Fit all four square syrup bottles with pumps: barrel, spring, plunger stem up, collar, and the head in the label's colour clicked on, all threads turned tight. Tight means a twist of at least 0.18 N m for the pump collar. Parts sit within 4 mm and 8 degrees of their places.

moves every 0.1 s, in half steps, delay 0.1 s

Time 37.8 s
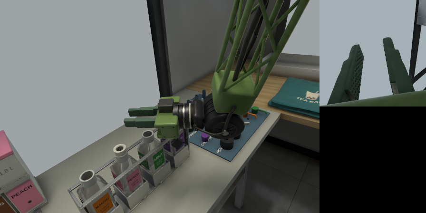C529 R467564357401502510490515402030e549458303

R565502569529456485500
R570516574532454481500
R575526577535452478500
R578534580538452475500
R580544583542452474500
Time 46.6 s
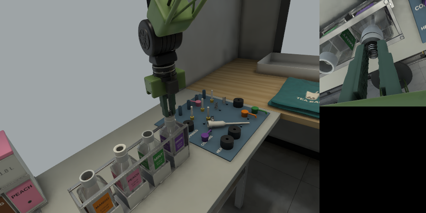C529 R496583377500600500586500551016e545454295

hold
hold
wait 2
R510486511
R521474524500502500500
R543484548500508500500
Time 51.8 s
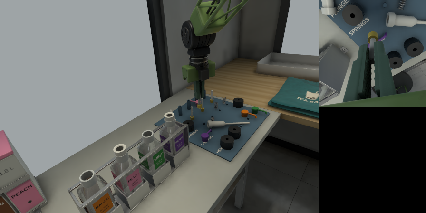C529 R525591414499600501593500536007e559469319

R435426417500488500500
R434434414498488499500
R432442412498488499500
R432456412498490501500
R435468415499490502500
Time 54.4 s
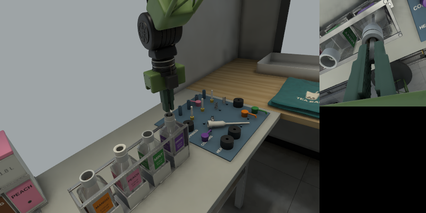C529 R496579377499600500586501551011e546453294

hold
hold
hold
R500470500
R501442502500494500540
R511424520500476500500
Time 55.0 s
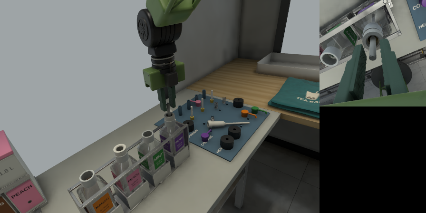C529 R496575377499600500586501552022e546452293

R520436542500458500500
R533484564500446500500
R541534579500440500500
R544576586501434498500
R543592581501432498500
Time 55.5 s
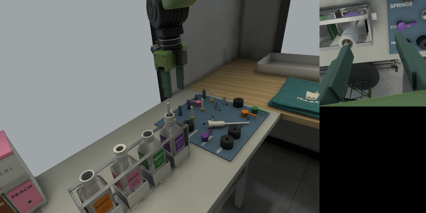C529 R503571392499600499555501583062e550454298

R538602574502430501500
R535610571502430501500
R535604565502432501500
R530598560500436500500
R525578546500450500500
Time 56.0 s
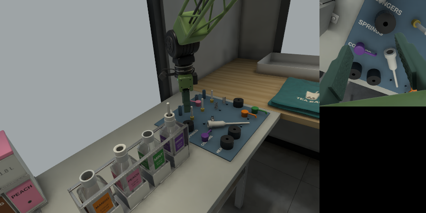C529 R513598411500600499495501600062e551472319

R516554533502466501500
R508526517502482501500
hold
hold
hold
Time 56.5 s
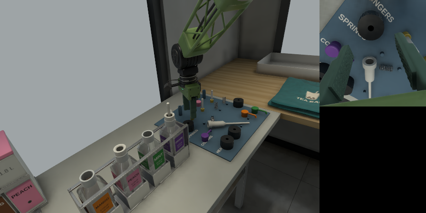C529 R516607417500600500473500596062e551481327

R490524497
R483548494
R486562496501500498500
R494556498
R498552499
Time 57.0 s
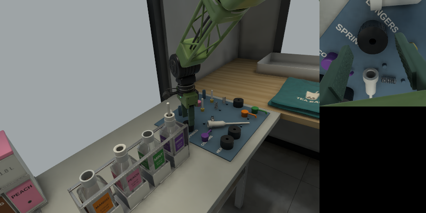C529 R514617416500600500473500596062e549485329

R498544499
R500522500
hold
hold
R500500500500500500478
R500500500
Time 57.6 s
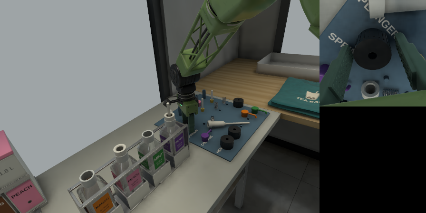C529 R513624416500600500474500596062e547489332

hold
hold
hold
hold
R500500500500500500492
hold
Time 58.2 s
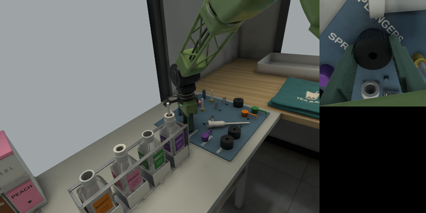C529 R513624416500600500474500596045e547489332

hold
hold
hold
R501476498500498500500
R499450496500492500500
R496426482500470500500
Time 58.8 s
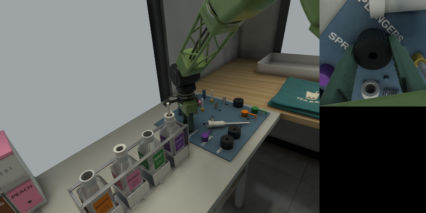C529 R513624416500600500473500596045e547488332

R491420471500448500500
R490414458500436500500
R489412454500432500500
R490414452500432500500
R488416449500432500500
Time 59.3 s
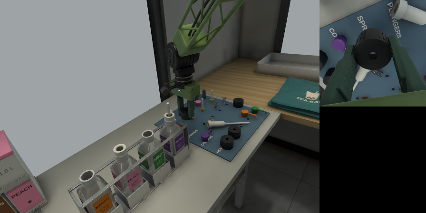C529 R511602408500600501433500575045e549473320

R486418445498432499500
R486420443498432499500
R487422441500432500500
R485424440500432500500
R483430440500434500500
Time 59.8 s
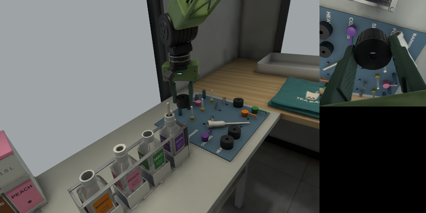C529 R508580393500600501402500521045e551457303

R486438445498440499500
R491452456500454500500
R494468469500470500500
R496486484498484499500
hold
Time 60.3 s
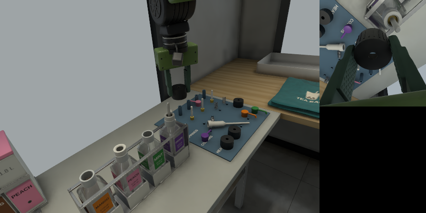C529 R505565380500600501404500473045e553447290

R499502502500500500500
R502500501
hold
R496502499
R473502491
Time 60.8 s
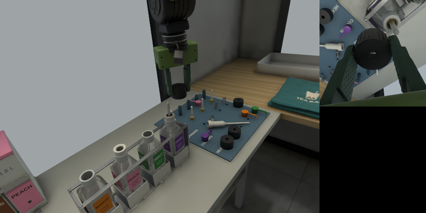C529 R505565380500600501404500471045e553447289

R450504485
R452518485
R471534492498500499500
R488546497
R496552499
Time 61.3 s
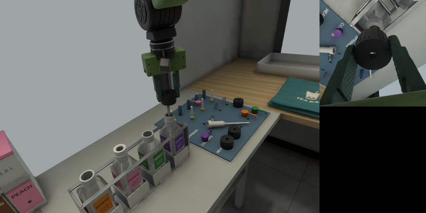C529 R496568377500600500404500471045e548449290

R500552500
R500550500
R498546499
R500542500
R500526500
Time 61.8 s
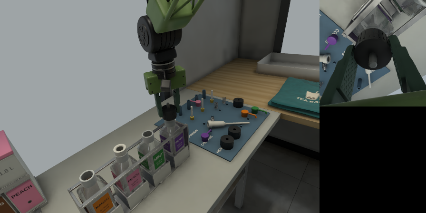C529 R496582377500600500404500471045e545454295

R500508500
hold
hold
R500504500500534500500
R500504500500570500500
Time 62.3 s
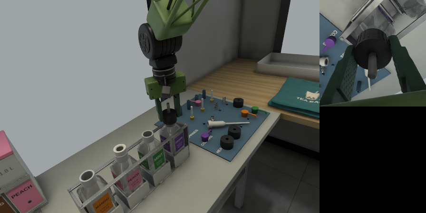C529 R495585377500600500404500474045e544455296

R500504500500584500500
R500504500500586500500
R500504500500586500500
R500504500500584500500
R500504500500582500500
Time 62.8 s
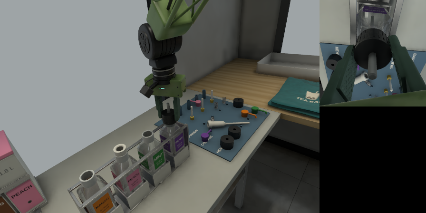C529 R495585377500600500412500548045e544455296

R500504500500584500500
R500502500500584500500
R500502500500586500500
R500502500500586500500
R500502500500586500500
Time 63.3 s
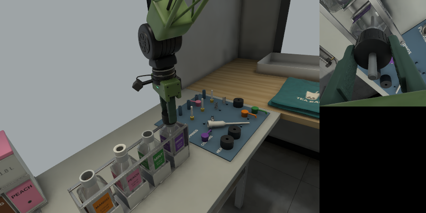C529 R495585377500600500470500595045e544455296

R500502500500586500500
R502502501500586500500
R502502499500586500500
R501502498500586500500
R501502498500586500500
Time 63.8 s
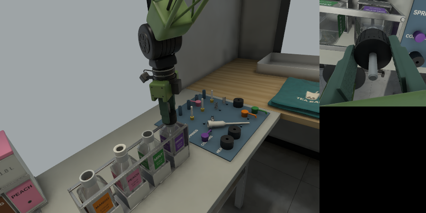C529 R495585377500600500546500589045e544455296

R501502498500586500500
R502502499500586500500
R501502498500586500500
R501502498500586500500
R501502498500584500500
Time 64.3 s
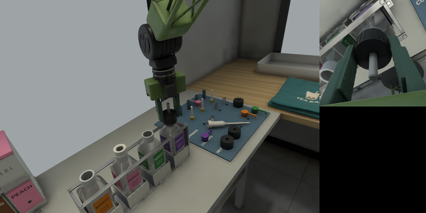C529 R495585377500600500595500531045e544455296

R501502498500584500500
R501502498500586500500
R501502498500586500500
R501502498500586500500
R501502498500586500500
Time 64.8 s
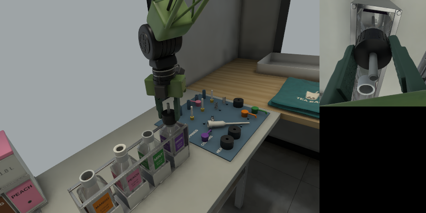C529 R496585377500600500593500462045e544455296

R501502498500586500500
R501502498500586500500
R501502498500586500500
R501502498500586500500
R501502498499586502500
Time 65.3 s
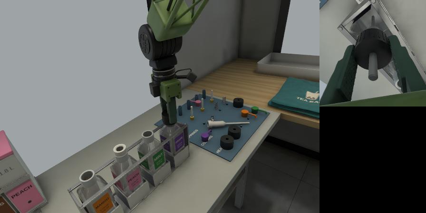C529 R496585377500600500532500405045e544455296

R501502498500586500500
R500502500500586500500
R500502500500586500500
R500502500500586500500
R500502500500586500510
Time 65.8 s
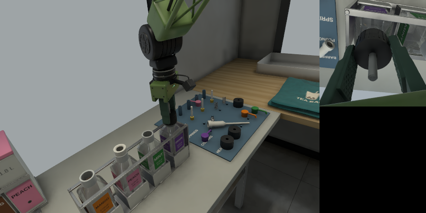C529 R496585377500600500456500410045e544455296

R500502500500564500509
R500500500500530500500
hold
hold
R500500500500478500500
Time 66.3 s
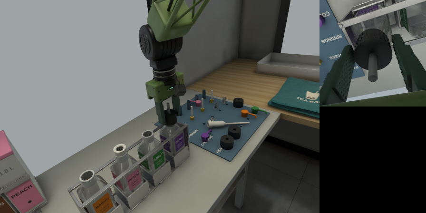C529 R496586377500600500426500432054e544455296

R500500500500446500500
R500500500500426500500
R500500500500418500500
R500500500500418500500
R500500500500418500500
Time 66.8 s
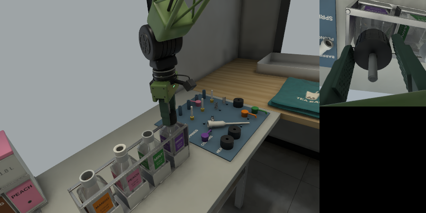C529 R496586377500600500474500404054e544455296

R500500500500418500500
R500500500500418500500
R500500500500418500500
R500500500500418500500
R500500500500418500500
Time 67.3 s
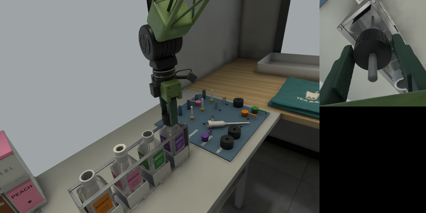C529 R496586377500600500547500412054e544455296

R500500500500418500500
R500500500500418500500
R500500500500418500500
R500500500500418500500
R500500500500418500500
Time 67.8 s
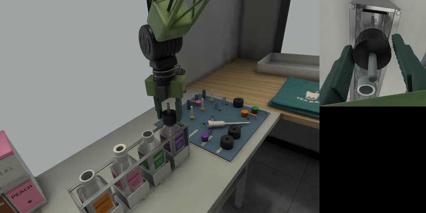C529 R496586377500600500595500469054e544455296

R500500500500418500500
R500500500500420500500
R500500500500420500500
R500500500500418500500
R500500500500418500500
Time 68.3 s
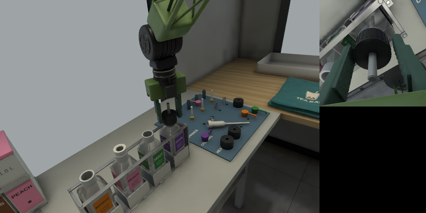C529 R496586377500600500591500542054e544455296

R500500500500418500500
R500500500500418500500
R500500500500418500500
R500500500500420500486
R500500500500446500500
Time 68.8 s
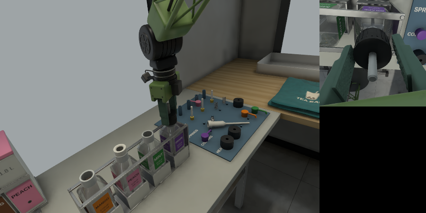C529 R496586377500600500544500590054e544455296

R500500500500478500500
hold
hold
R500500500500500500493
R500500500500500500504
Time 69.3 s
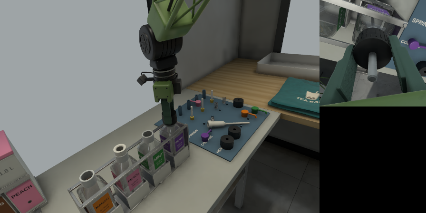C529 R496586377500600500521500598045e544455296

hold
hold
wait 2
R500500500500534500500
R500500500500568500500
R500500500500580500500
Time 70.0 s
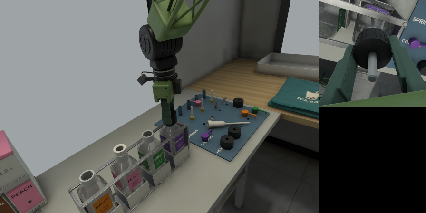C529 R496586377500600500529500596045e544455296

R500500500500582500500
R500500500500582500500
R500500500500582500500
R500500500500582500500
R500500500500582500500
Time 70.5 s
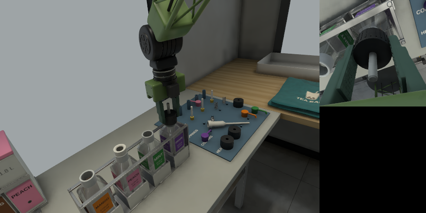C529 R496586377500600500587500550045e544455296

R500500500500582500500
R500500500500582500500
R500500500498582499500
R500500500498582499500
R502500501500582500500
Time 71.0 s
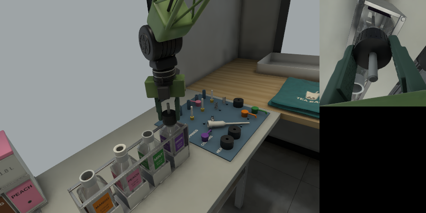C529 R495586377500600500597500476045e544455296

R502500501500582500500
R502500501498582499500
R502500501500582500500
R502500501500582500500
R502500501498582499500
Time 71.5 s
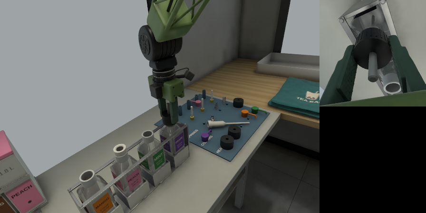C529 R495586377500600500554500416045e544455296

R502500499500582500500
R502500499500582500500
R502500499500582500500
R502500499500582500500
R502500499500582500500
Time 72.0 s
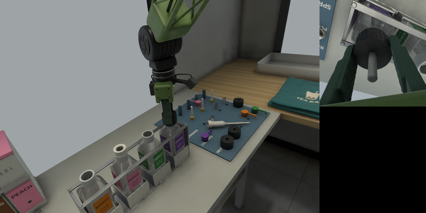C529 R495586377500600500482500402045e544455296

R502500499500582500500
R502500499500572500510
R502500499500542500509
hold
hold
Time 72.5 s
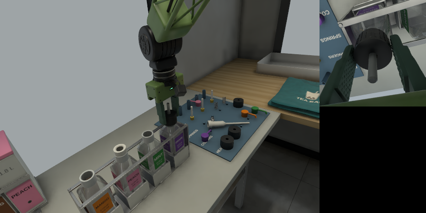C529 R496586377500600500427500432054e544455296

R500500500500490500500
R500500500500460500500
R500500500500432500500
R500500500500420500500
R500500500500418500500
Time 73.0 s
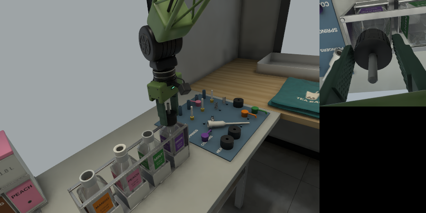C529 R496586377500600500447500415054e544455296

R500500500500418500500
R500500500500418500500
R500500500500418500500
R500500500500418500500
R500500500498418499500
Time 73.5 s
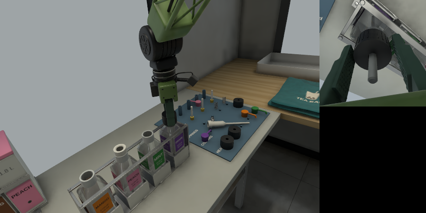C529 R496586377500600500512500401054e544455296

R500500500498418499500
R500500500500418500500
R500500500502418501500
R498500499500418500500
R500500500500418500500
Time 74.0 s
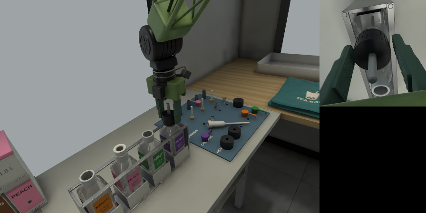C529 R496586377500600500582500443054e544455296

R500500500500418500500
R500500500500418500500
R500500500500418500500
R500500500500418500500
R500500500500418500500
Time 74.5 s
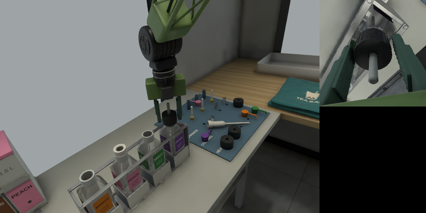C529 R496586377500600500599500515054e544455296

R500502500500418500500
R500498500500418500500
R500498500500418500500
R500500500500420500500
R500500500500420500500
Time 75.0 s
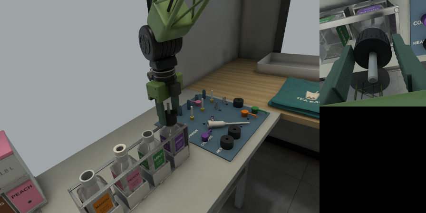C529 R495586377500600500561500579054e544455296

R500500500500434500486
R500502500500464500500
R500500500
hold
hold
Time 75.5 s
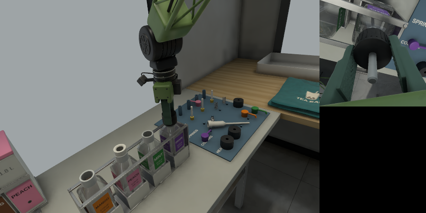C529 R496586377500600500520500598046e544455296

R500500500500500500493
R500500500500516500504
R500500500500548500500
R500500500500572500500
R500500500500582500500
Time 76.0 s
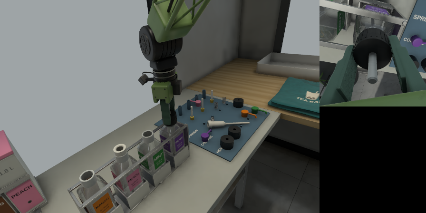C529 R496586377500600500535500594045e544455296

R500500500500584500500
R500500500500582500500
R500500500500582500500
R500500500500582500500
R500500500500584500500
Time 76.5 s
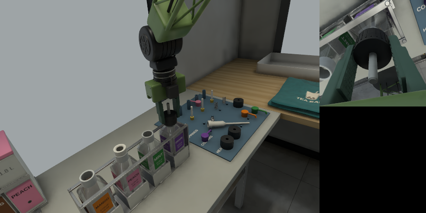C529 R496586377500600500590500544045e544455296

R500500500500584500500
R500500500500582500500
R500500500500582500500
R500500500500582500500
R502500501500582500500
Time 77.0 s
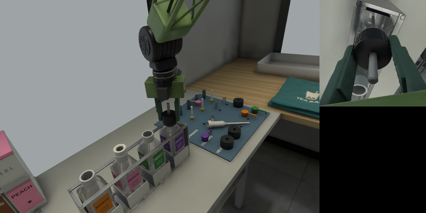C529 R495586377500600500597500476045e544455296

R502500501500584500500
R502500501500584500500
R500500500500582500500
R500500500500582500500
R502498501500584500500
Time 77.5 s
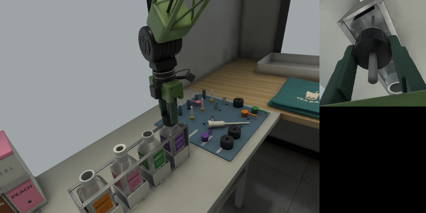C529 R495586377500600500547500412045e544455296

R502498501500584500500
R502498499500580500500
R502498499500574500500
R502498499500564500500
R502498499500552500500
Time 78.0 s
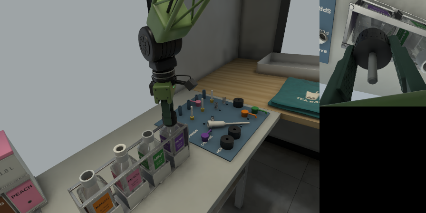C529 R495586377500600500475500403045e544455296

R502498499500544500500
R502498499500542500500
R501500498500544500500
R498500499500544500500
R500500500500536500500
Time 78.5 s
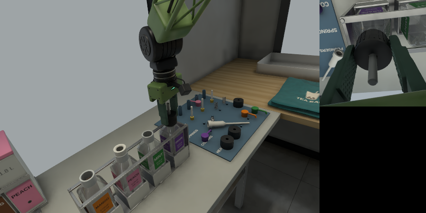C529 R496586377500600500438500421046e544455296

hold
hold
hold
R500498500500504500511
hold
